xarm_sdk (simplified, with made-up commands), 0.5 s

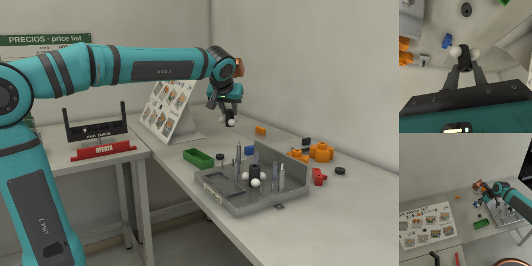R 526 370 185, 26 56 -78, -90 43 0, 31. Camera 341 -631 446, 7 94 -32, 100 -9 -3
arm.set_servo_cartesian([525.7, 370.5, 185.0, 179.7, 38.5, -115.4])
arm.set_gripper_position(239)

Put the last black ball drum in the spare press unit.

arm.set_servo_cartesian([516.5, 225.9, 190.0, 180.2, 38.0, -126.5])
arm.set_gripper_position(164)
